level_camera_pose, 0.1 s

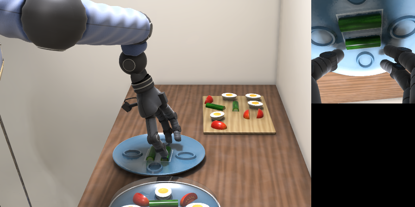R 14 630 1297, 34 94 -5, 31 -6 95, 70, tips 0 -47 176, 15 46 178, -15 44 178. Base. Camera 1529, -1 36 93, 100 3 0
R504658574534594495531494595070t500500500i500500500m500500500 B500500500

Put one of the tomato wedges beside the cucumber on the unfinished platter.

R510651580533594497538490592069 B500500501
